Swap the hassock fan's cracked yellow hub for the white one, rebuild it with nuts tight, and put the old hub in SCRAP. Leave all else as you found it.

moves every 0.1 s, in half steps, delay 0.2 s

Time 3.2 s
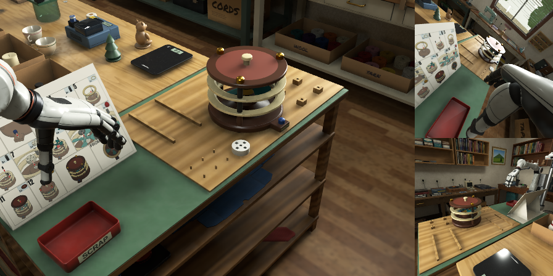C539 R424657432499600500564501577136t521485675i530648677m506649678r482650673l460647646e334611333

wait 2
Ri501500500m501500500r500485502l500497502
Ri503500500m502500500r501441491l502469509
Rm503500500r502416458l509424494
Ri503501500r503428424l511413455
Rr501466432l506444432
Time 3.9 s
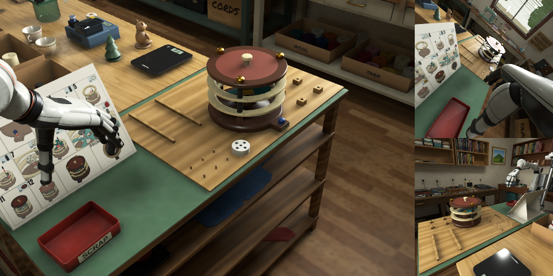C539 R424657432499600500564501577136t521485675i532648677m508649678r483591662l463611655e334611333

Rr501493463l502483450
R500500500r501500491l501500480
Rr501500498l501501494
Rl501501496 B500499502
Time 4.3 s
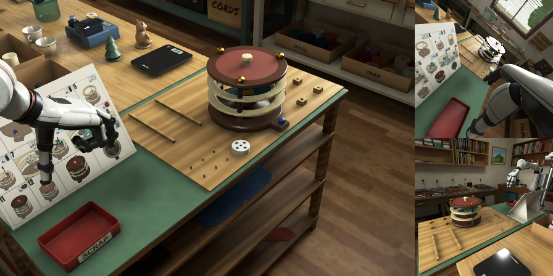C539 R424657432499600500564501577136t521484675i534648677m509649678r485557595l469554590e334611333

Rl500501496 B499495507
B497490514
R501498496 B496485521
B495481528
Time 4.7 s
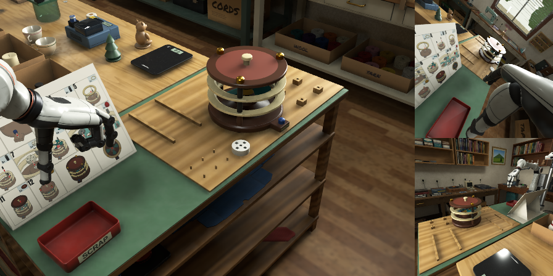C539 R423657432499600500563501578136t521484675i534648677m509649678r486557594l470555585e335611331

B494476535
B493471541
B493468546
B492464553
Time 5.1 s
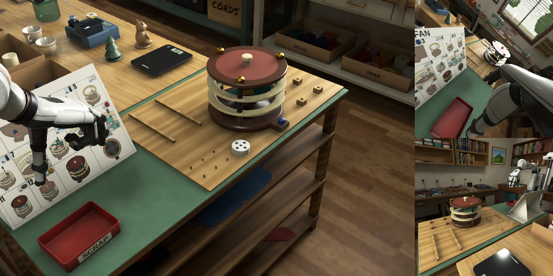C539 R419657432499600500554501584136t521484675i534648677m509649678r486557594l469555585e341611323

B492460559
B491456564
B490452568
B489449572
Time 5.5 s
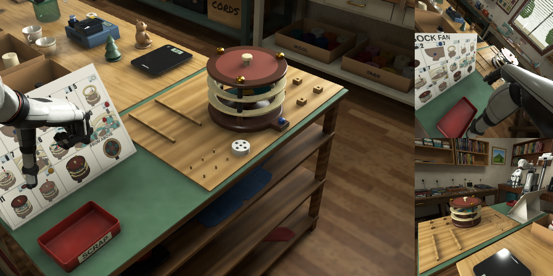C539 R411657432499600500539501592136t521484675i534648677m509649678r486557594l469555585e354611311

B490448575
B490447577
B489445580
B489444581
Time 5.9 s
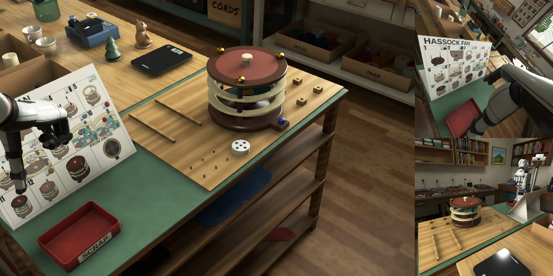C539 R401657429500600499517501599136t521484675i534648677m509649678r486557594l469555585e374611298

B489443582
B489441585
B489442583
B489443583
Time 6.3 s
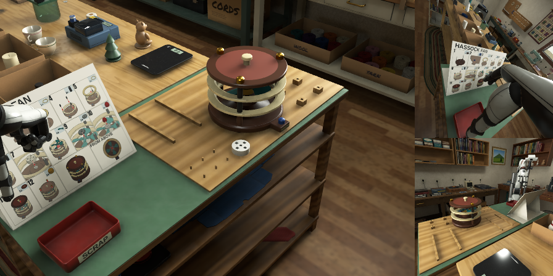C539 R392657424500600499491501600136t521484675i534648677m509649678r486557594l469555585e398611290

B489444582
B489445579
B489446577
B490449573
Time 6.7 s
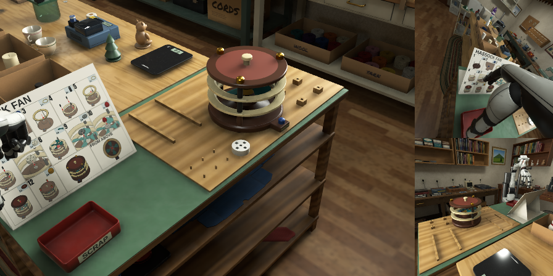C539 R384657416500600499467501594136t521484675i534648677m509649678r486557594l469555585e423611288

B491452570
B491455566
B491457562
B491462555
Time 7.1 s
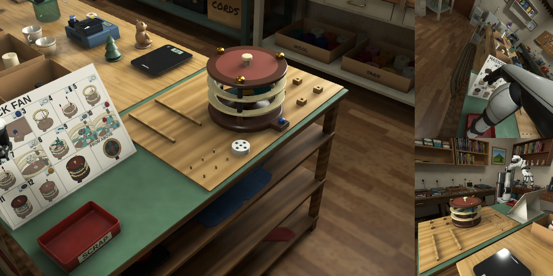C539 R379657409500600499447501585136t521484675i534648677m509649678r486557594l469555585e445611292

B492465551
B493469545
B494473539
B495478531
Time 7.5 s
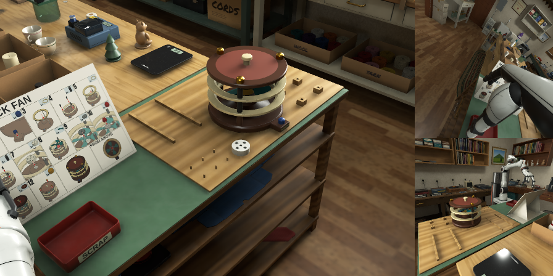C539 R377657402500600499435501576136t521484675i534648677m509649678r486557594l469555585e460611297

B496483526
B497488519
B498492511
hold
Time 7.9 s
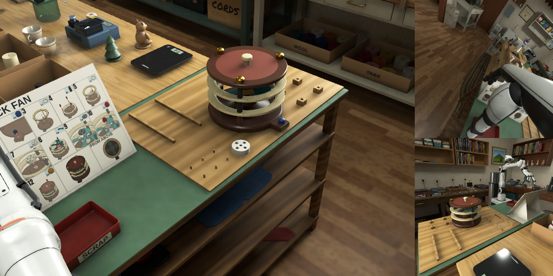C539 R376657399500600499429501570136t521484675i534648677m509649678r486557594l469555585e467611301

B500497501
B500492500
B500486500
B500480499
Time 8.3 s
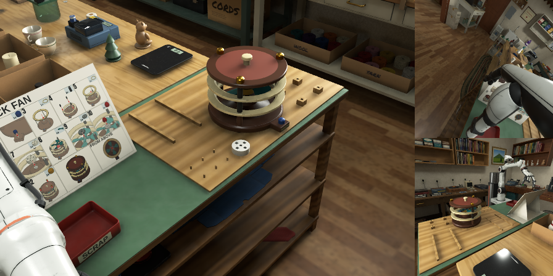C539 R376657399500600499428501569136t521484675i534648677m509649678r486557594l469555585e469611303

B500474499
B499469500
B499464500
B500459499
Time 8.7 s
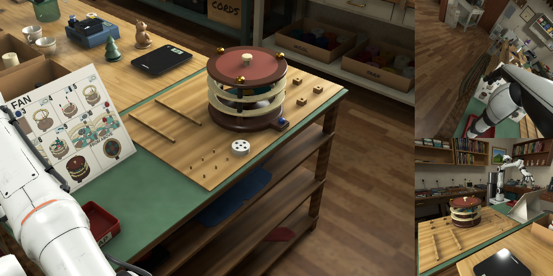C539 R384657408500600499428501570136t521484675i534648677m509649678r486557594l469555585e477611310

B500455499
B500450500
B500445500
B500441500
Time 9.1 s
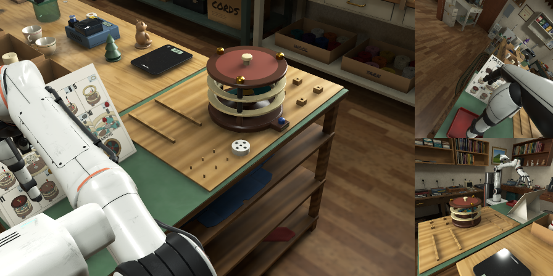C539 R398657422500600499428501570136t521484675i534648677m509649678r486557594l469555585e490611324

B500438499
B500436499
B500434500
B500432500
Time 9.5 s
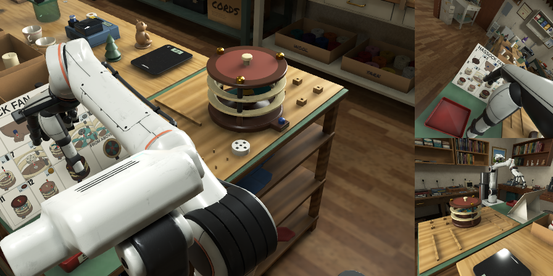C539 R417657441500600499428501570136t521484675i534648677m509649678r486557594l469555585e509611344

B500428499
B500427499
B499428499
B499428499
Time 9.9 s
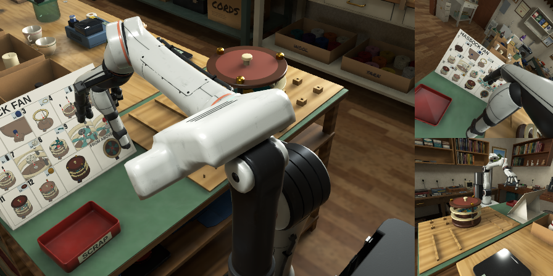C539 R439657464500600499428501570136t521484675i534648677m509649678r486557594l469555585e531611366

B500427500
B500428500
B500430499
B500432499
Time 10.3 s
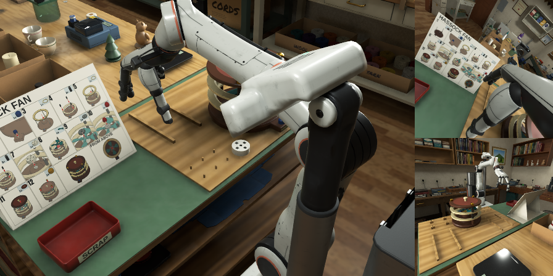C539 R462657487500600499429501570136t521484675i534648677m509649678r486557594l469555585e554611389

B500433500
B500434500
B500438499
B499441499
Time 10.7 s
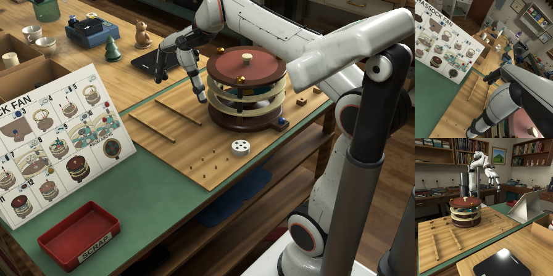C539 R483657508500600499429501570136t521484675i534648677m509649678r486557594l469555585e574611410

B499446500
B500449500
B500454499
B500459499
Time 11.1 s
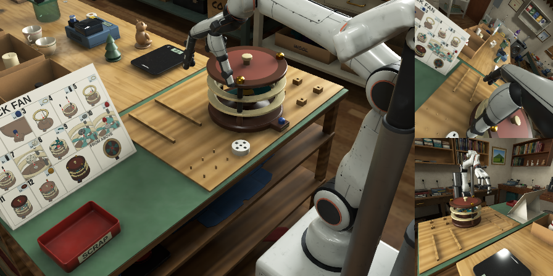C539 R500657526500600499429501570136t521484675i534648677m509649678r486557594l469555585e592611428

B500464500
B500469500
B500474500
B500479500
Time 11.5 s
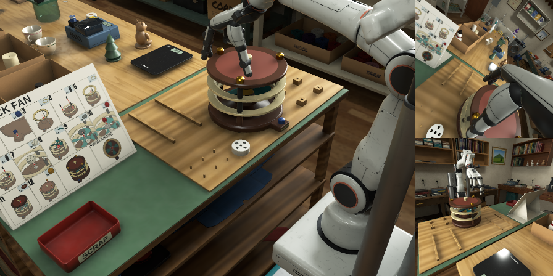C539 R512657538500600499429501570136t521484675i534648677m509649678r486557594l469555585e603611439

B500486500
B500491500
hold
hold
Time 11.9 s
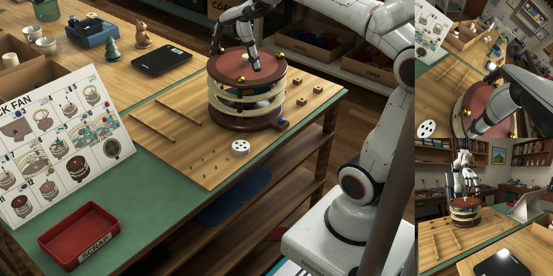C539 R517657543500600499429501570136t521484675i534648677m509649678r486557594l469555585e608611444

hold
hold
R502496501500502500500i500499500
R501482502500508500500t500506502i500494501m500494500
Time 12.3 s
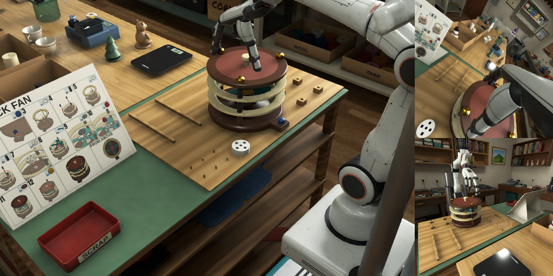C539 R517657542500600499429501570136t521484675i534648677m509649678r486557594l469555585e608611444

R502466507500516500500t500511502i500489501m500488500
R504456522500526500500t500511501i500493499m500488500
R507456540500536500500t500511500i500496498m500488500
R509466555500542500500t500509499i500495498m500488500
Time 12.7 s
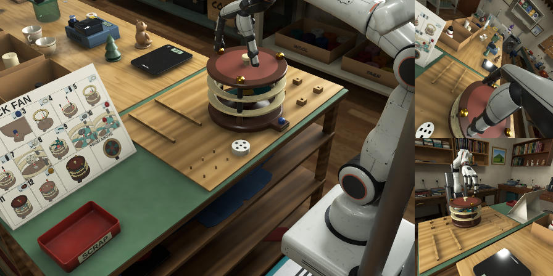C539 R517651545500600499438501579121t522494677i534635680m509639678r486557594l469555585e607611446

R511478564500544500500t500511500i500490500m500488500
R513488570501542498500t500512500i500488500m500488500
R515494569502538499500t500512500i500487500m500488500
R520498568502536499500t500511500i500489500m500488500
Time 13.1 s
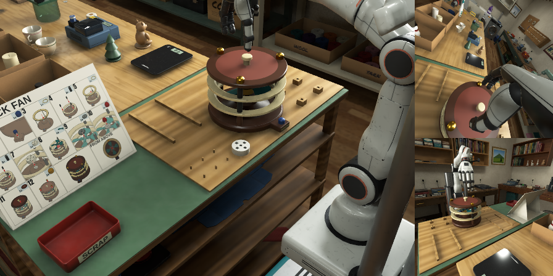C539 R520645558499600499466501594097t522507677i533626678m509624678r486557594l469555585e600610454

R527500564502538499500t500510500i500488500m500488500
R538502555501544498500t500510500i500488500m500488500
R552500542501546498500t500510500i500488500m500488500
R564498525502544499500t500509500i500488500m500488500
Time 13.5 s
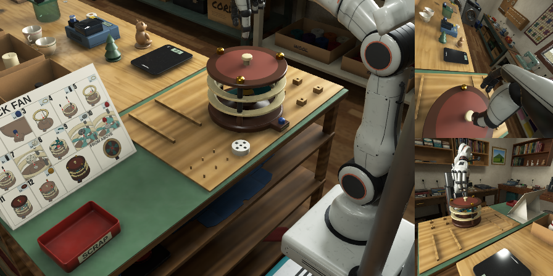C539 R525646572499600499497501600068t522520677i533611678m509609678r486557594l469555585e594610462

R568500509502542499500t500509500i500488500m500489500
R572498496501540498500t500510500i500495500m500495500
R570502487499536498500t500510500i500495500m500496500
R570506483499538498500t500504499i500496499m500496499r500500499
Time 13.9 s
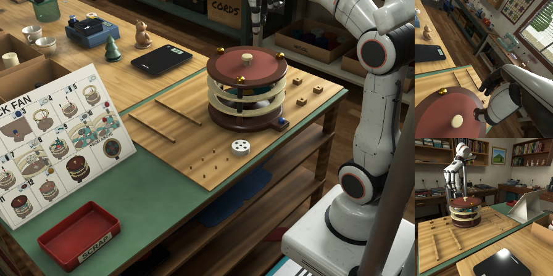C539 R540645575498600500529501596043t522532677i534597678m509595678r486557594l469555585e595610462

R568514482499542496500t501519495i499487497m500488496r500501496l501501497
R561528482499542496500t500502500i500499500m501500500r500501500l501500500
R553538484499540498500t501513497i499496499m500496498r500500499l501500499
R536542490499534498500t499492503i501505502m500506503r500500502l500500502
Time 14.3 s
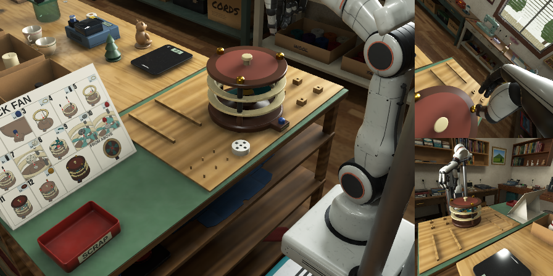C539 R554649572499600501557500582020t522546674i533588676m509587676r486558592l470556583e597610458

R518540495497524497500t499495501m500503501
R507530498497514497500r500500501l500500501
R502518499499508498500
R501508498i500501500
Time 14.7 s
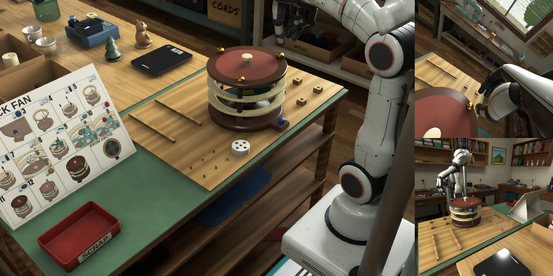C539 R559657570499600500572500570032t521540676i534593678m509593678r486557594l470556585e597610459

hold
hold
hold
hold
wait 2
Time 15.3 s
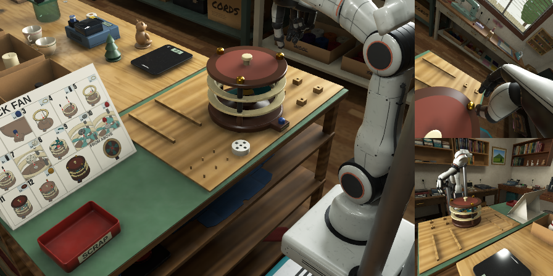C539 R559658570500600500573500569033t521539676i534594678m509593678r486557594l470555585e596610459

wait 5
R502498499
hold
hold
hold
R485516496
R471534492
R477538493
